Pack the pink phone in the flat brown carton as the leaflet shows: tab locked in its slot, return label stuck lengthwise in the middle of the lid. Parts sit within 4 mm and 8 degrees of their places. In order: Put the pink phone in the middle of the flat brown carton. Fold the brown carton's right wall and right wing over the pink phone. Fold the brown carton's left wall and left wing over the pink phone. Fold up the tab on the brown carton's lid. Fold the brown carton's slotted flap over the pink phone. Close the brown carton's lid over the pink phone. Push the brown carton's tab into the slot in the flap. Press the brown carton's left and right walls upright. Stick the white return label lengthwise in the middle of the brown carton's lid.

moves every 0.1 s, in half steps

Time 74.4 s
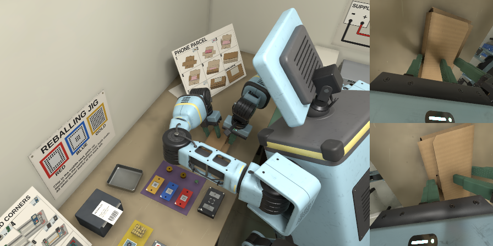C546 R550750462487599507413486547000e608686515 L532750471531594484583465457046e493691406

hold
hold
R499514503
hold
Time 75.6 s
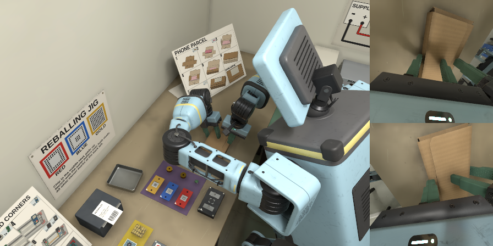C546 R549750462487599507413486547000e607686515 L531751471531594484583465457046e493691406

L502514499
L502516499
hold
hold
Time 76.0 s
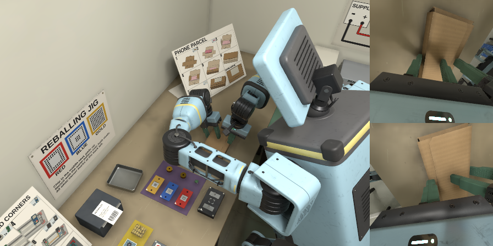C546 R549750462487599507413486547000e607686515 L531752471532593484583464457046e493692406

hold
L500506500
L498496501
L498486501
L501478502
L501484502
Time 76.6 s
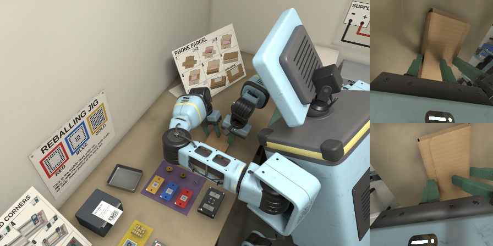C546 R549750462487599507413486547000e607686515 L531750471532593483583464457045e493690406

hold
L498500501
hold
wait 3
L496502502
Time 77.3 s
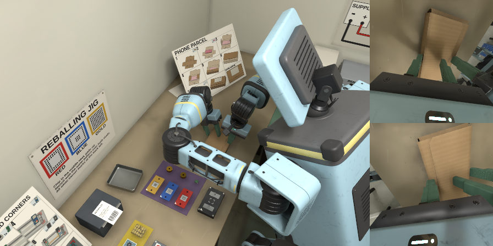C546 R549750462487599507413486547000e607686515 L531748471531594484583465457045e493690406

hold
hold
hold
R501508502 L496498502
R503502505 L494492501
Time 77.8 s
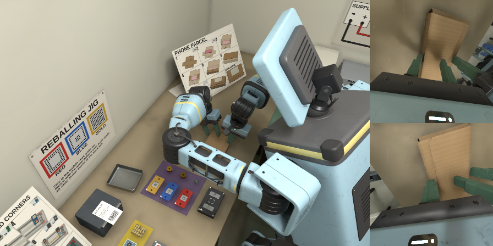C546 R549750462488599506413486547000e607686515 L531748471531593483583464457045e493690407

R506488515 L487486493e493486490
R510474528e523476515 L483482480500500500460e485482479
R514470553 L482484451500500500460
R516480579499500498500 L482490426502500504460
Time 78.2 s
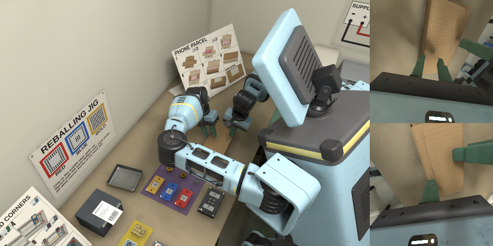C546 R551746469488599507413486547000e613683518 L528745466531594484583465457031e490687401

R514496596495500491500 L484498416505500511469
R510510603493500486500 L487504419510500520500
R504526586492500484500 L489510431516500530500
R500536561493500486500 L491514444518500536500e484476447
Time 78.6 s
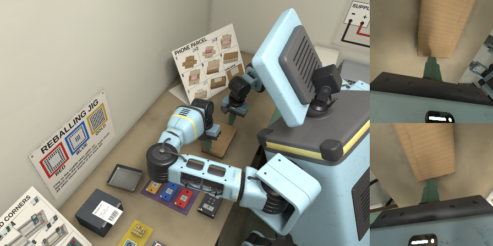C546 R553749490498600501412498547000e623685523 L525746448514599493588485454000e483685385

R497536533 L493524456516500530500
R495526512 L498532470511500521500
R495514503 L501532484505500511500
R497506499 L503526494
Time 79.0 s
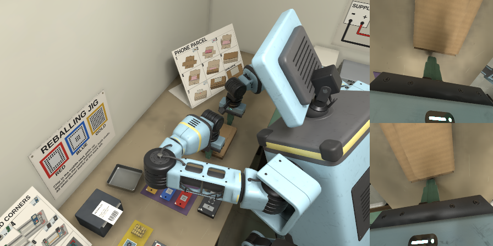C546 R552754493500600500412500547000e623688523 L524752442500600501589500454000e481684379

R495502491e491492496 L507516505
R492500484 L510504515
R492498484 L509500518
R494500488 L506500512
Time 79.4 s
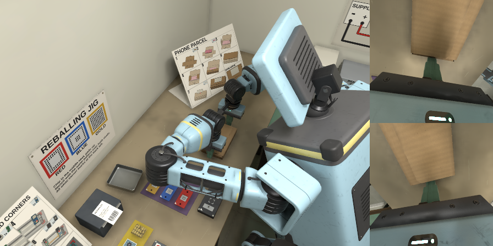C546 R551753491500600500412500547000e621687522 L526753445500600500589500454000e482685382

R495500489 L505498509
R496500493 L503498505
R498500496 L502500504
hold
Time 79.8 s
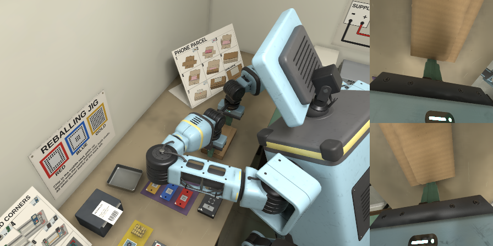C546 R551753490500600500412500547000e619687522 L526753445500600500589500454000e482685384

R500500500 L500500500
R502500504 L499500498
R505500509 L495500491
R506500512 L494500488
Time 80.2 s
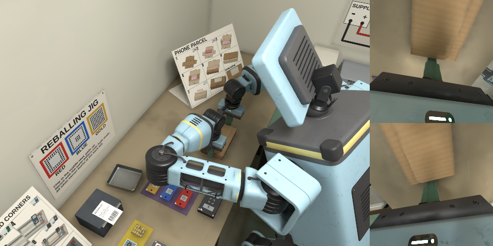C546 R551753491500600500412500547000e620687522 L526753444501600500589500454000e482685383

L495500491
hold
hold
R501500502
hold
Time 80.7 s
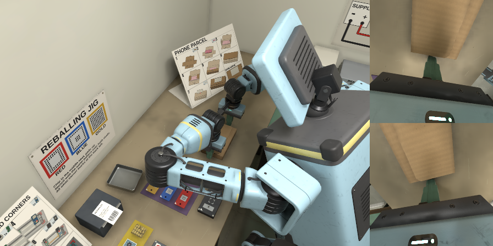C546 R552753492500600500412500547000e621687523 L526753444501600500589500454000e482685381

hold
L502500499
hold
hold
hold
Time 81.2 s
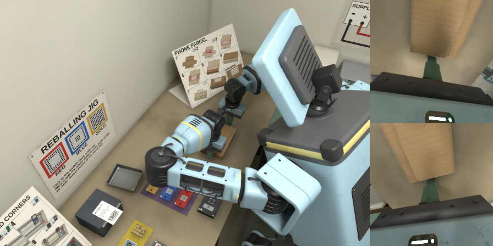C546 R552753492500600500412500547000e621687523 L526753443501600500589500454000e482685381

R504470500496500502500 L500486500
R507446492493500504500 L498472501501498502500
R498452461493500504500 L491456496502492504500
R481478429492500502500 L479448490502482504540
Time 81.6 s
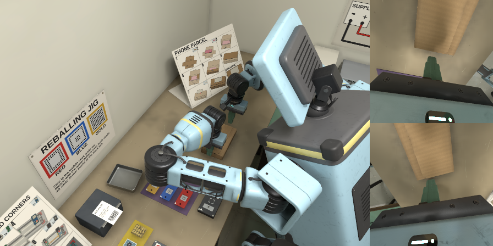C546 R552745486497600496412500547000e623685523 L525746443499600501591502458000e482682380

R469502417e446500474 L456454480504466507540e491468457
R469518426498500501500 L438470471507450510540e491474439
R480522452 L424480467511438512534
R490520476 L418484463514432513500
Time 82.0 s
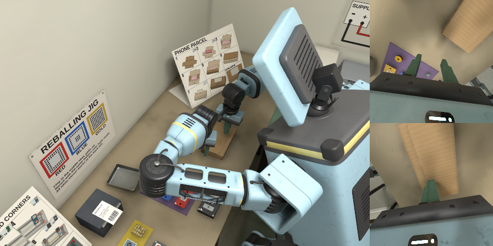C546 R546748473497600494412500547000e612685518 L511739437490599506599510496054e480677368

R496520493 L416486464518432513500
R499514498 L416484464520432512500
R500508500 L417486462522434511500
R500506500 L417486462523434510500
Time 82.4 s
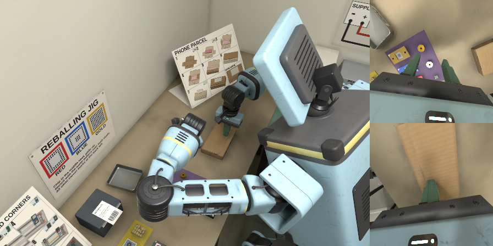C546 R546750473497600494412500547000e612687517 L493736428477597513588514546054e480679351

R500488504 L420486463525434510500
R496468509500500500540 L423486461527436509500
R477450521502500499540 L426486457531438509500
R461448529502500499540 L428486452533438508500
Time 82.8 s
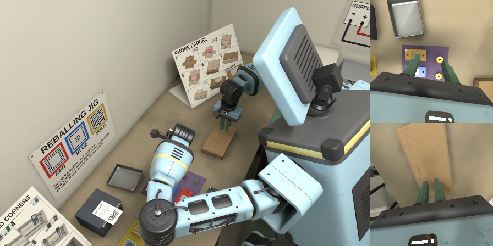C546 R543742476497600495412500547022e611684517 L476733419464591519555504583054e483681335

R470466520502500499540 L433486449534438505500
R488488508502500499540 L437486447538438503500
R498498501500500500540 L441486443540442504500
R500500500500500500532 L446484435542442503500
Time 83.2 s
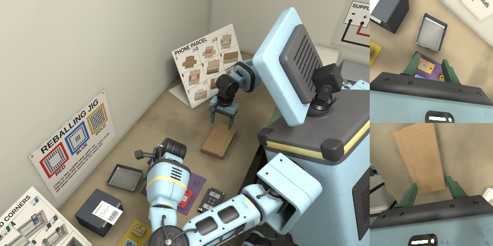C546 R540739478497600495412500547079e609682516 L463730407452584525513478597054e491684318

L454486432543444500500
L456486428545446499500e560514424
Re500498500 L462486423546448499500e571522423
L470486416548448498500
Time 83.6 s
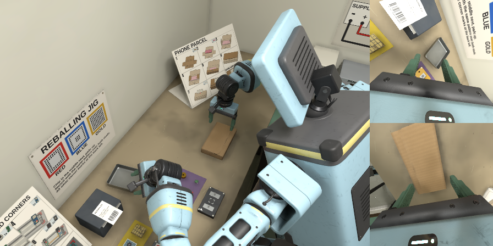C546 R540739478498600496412500547090e609682516 L454727391441575531476447581054e504687301

L477484411550450497500
L483490405551452494500
L486490404548456493500e604532440
L492496410544462493500e598536454
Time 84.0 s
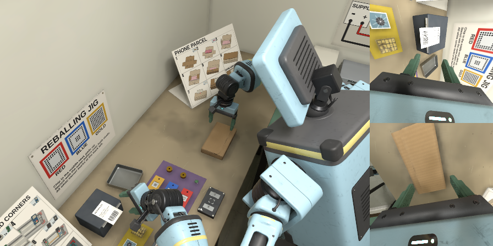C546 R540739478498600495412500547090e609681516 L451724370433565535450425544054e525692287

L489510436534472496500e569532473
L484522465520482499500
L481524490508492498500
L486518503502498499500
